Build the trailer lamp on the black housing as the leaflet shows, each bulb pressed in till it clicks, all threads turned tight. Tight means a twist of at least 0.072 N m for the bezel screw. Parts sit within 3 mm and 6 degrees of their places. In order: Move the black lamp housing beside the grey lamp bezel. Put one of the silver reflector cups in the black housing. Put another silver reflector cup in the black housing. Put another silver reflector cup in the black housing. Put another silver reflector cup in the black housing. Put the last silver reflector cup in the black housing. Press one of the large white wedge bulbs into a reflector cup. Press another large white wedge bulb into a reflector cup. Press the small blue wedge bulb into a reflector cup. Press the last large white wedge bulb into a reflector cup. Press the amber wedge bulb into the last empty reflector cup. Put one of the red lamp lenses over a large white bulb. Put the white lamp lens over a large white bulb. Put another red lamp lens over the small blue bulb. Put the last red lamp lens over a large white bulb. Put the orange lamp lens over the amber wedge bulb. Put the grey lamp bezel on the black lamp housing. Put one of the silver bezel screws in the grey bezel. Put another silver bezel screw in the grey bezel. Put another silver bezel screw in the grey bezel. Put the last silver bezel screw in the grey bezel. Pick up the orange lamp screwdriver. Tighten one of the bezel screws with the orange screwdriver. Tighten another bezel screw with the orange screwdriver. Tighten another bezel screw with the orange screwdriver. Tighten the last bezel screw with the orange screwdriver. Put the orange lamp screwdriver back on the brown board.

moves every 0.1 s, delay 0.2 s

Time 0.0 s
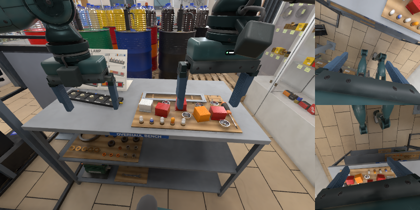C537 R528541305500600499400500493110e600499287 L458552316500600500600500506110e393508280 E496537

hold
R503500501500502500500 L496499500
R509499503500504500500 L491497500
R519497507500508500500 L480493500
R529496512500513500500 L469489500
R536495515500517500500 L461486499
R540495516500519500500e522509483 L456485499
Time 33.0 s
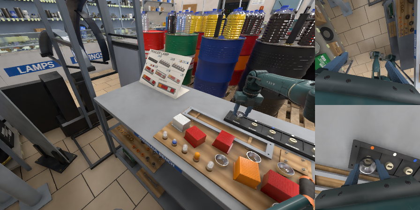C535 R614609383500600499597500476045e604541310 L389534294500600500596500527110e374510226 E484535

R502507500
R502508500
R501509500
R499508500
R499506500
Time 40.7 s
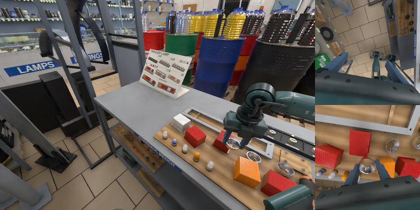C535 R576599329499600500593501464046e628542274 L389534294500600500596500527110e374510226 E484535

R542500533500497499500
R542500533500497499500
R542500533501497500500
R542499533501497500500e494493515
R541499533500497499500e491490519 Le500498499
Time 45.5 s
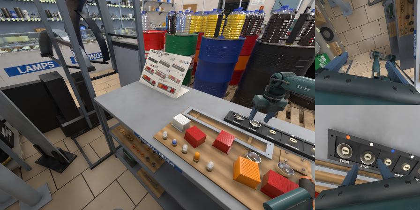C535 R625603365500600500597500477056e620539290 L389535294500600500596500527110e374510226 E484535

R472497456
R471499455500499500500
R470500455
R470500454e507515467
R471501455e506516467
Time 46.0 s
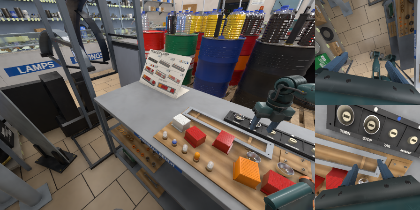C535 R610601342501600501597500478056e629544269 L389534294500600500596500527110e374510226 E484535

R472506459
R477513465
R485520476
R492524487
R496519495
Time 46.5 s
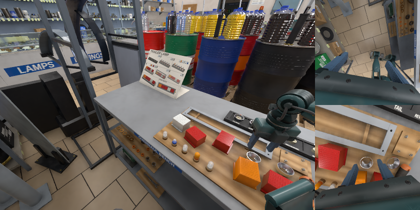C535 R597607322501600500597500478056e631550256 L389535294500600500596500527110e374510226 E484535

R499511499
R500504500
hold
hold
hold
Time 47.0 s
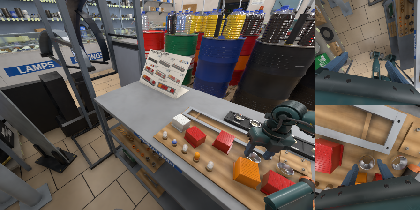C535 R597611321500600500597500478056e631549255 L389535294500600500596500527110e374510226 E484535

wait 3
R500502500
R499504501
R499508501
R499510501
R500509501
R500507501501500500500e500503499
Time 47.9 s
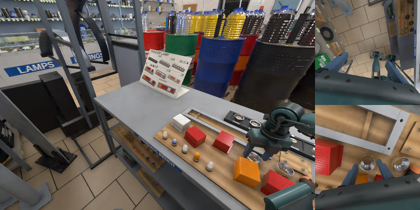C535 R596614322500600500597500477056e631549256 L389535294500600500596500527110e374510226 E484535

hold
hold
R500500500
R500500500500500500460
R500500500500500500460
R500500500500500500460
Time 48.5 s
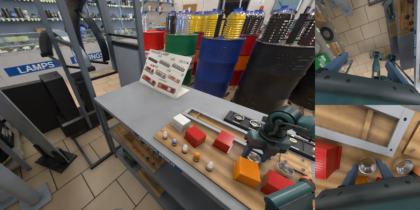C535 R596616322500600500597500477051e631550256 L389534294500600500596500527110e374510226 E484535

R500500500500500500460
R500500500500500500490
R500500500500500500490
R500500500500500500490
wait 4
R500497500
R500492500
R500481500
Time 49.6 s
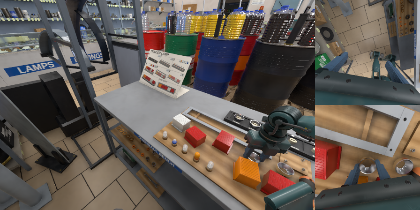C535 R596615322500600501597500477045e631550256 L389534294500600500596500527110e374510226 E484535

R501472501
R507468506
R514471511
R525481519e499500509
R534491526e499497513
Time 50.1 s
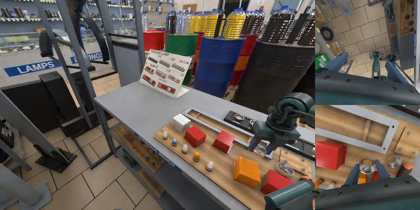C535 R599602324500600501597500478045e631549256 L389534294500600500596500527110e374510226 E484535

R539497530e498495518
R541499531
R542499531
R542500531
R542500532
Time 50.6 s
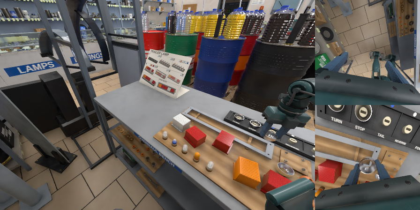C535 R620599340499600500597501478045e630546265 L389534294500600500596500527110e374510226 E484535

R541501531
R536506527
R530513523
R520521515
R510524507
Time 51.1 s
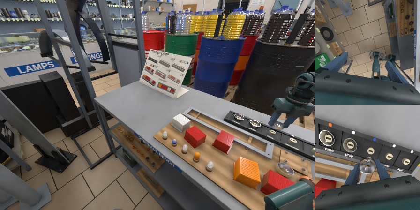C535 R639601355499600501597501477045e625541281 L389534294500600500596500527110e374510226 E484535

R504519502
R501510501
R500504501
hold
hold
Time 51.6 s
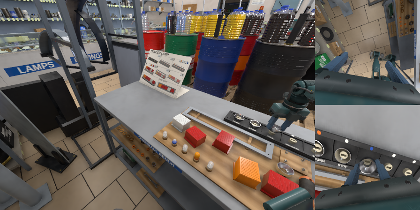C535 R642609357500600501597500477045e624541285 L389534294500600500596500527110e374510226 E484535

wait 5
R500501500
R500504500
R499506500
R499507500
R500508500
R500508500
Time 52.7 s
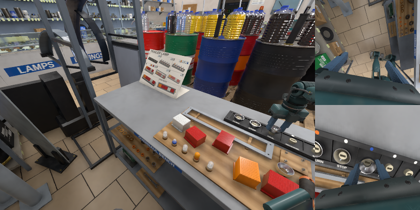C535 R642611357500600501597500477045e623541285 L389534294500600500596500527110e374510226 E484535

R500508499
R500506500
R500503500
R500501500
hold
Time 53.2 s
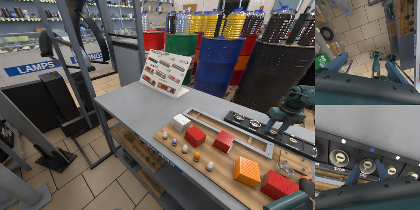C535 R642615357500600501597500477045e623542286 L389534294500600500596500527110e374510226 E484535

hold
hold
hold
R500501500500500500511
hold
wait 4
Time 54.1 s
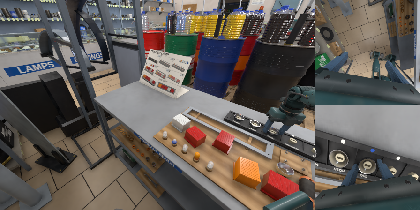C535 R642615357500600501597500477056e623542286 L389534294500600500596500527110e374510226 E484535

R500493500
R500485499
R498476496
R496471492
R490475481
R485483470
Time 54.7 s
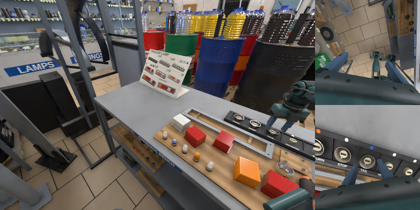C535 R640604354500600502597500477056e625541281 L389534294500600500596500527110e374510226 E484535

R481492461499501500500e512514457
R478497456e510519455
R476500454e507520455
R476501453e503519457
R477501453
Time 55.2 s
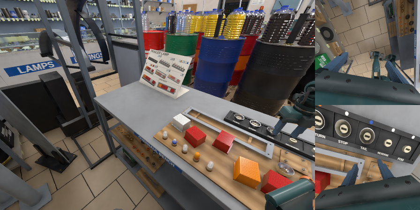C535 R629601332501600501597499477056e631549259 L389534294500600500596500527110e374510226 E484535

R477501455
R480507459
R483513467
R489520478e496507481
R494523489e497507490
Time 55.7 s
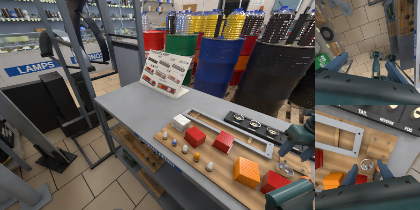C535 R620604313501600501597499477056e630556238 L389535294500600500596500527110e374510226 E484535

R498518496
R500510499
R500504499499500500500
hold
hold
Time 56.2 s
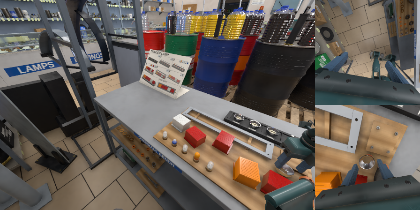C535 R618611310500600500597500477056e629557235 L389535294500600500596500527110e374510226 E484535

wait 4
R500501501
R500503502
R500508502
R500511501501499500500
R500509501
R500506500
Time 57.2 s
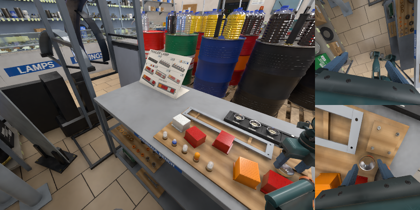C535 R618613310500600500597500477056e629557236 L389535294500600500596500527110e374510226 E484535

R500503501
R500502500
hold
R500500500500500500460
R500500500500500500460
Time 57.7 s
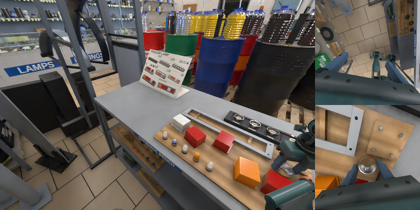C535 R618616311500600501597500478056e629557236 L389535294500600500596500527110e374510226 E484535

R500500500500500500460
hold
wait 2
R500500500500500501460
R500500500500500501490
R500500500500500500490
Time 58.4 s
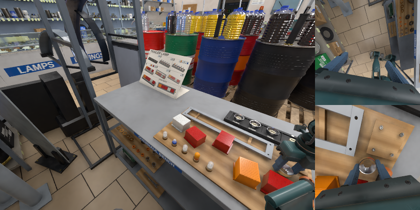C535 R618616311500600500597500478046e629557236 L389535294500600500596500527110e374510226 E484535

R500500500500500500490
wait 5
R500496500
R500491500
R500480500e500501501
R501470502e500502504
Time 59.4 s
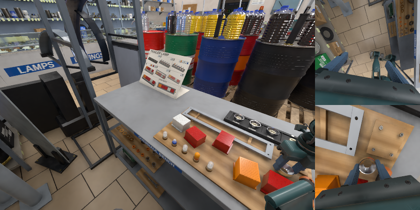C535 R618613311500600500597501478046e629557236 L389535294500600500596500527110e374510226 E484535

R508467508e502498510
R516471515e504493516
R527482523e504493524
R535492530e504490529
R539498534e503488533
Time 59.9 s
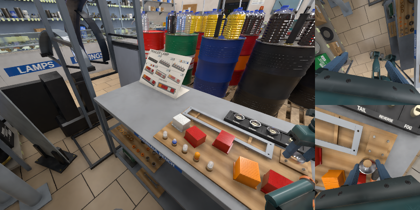C535 R627599318499600500597501478046e631555242 L389534294500600500596500527110e374510226 E484535

R540500536e501489535
R541500537
R540501535
R536506531500501499500
R531512527
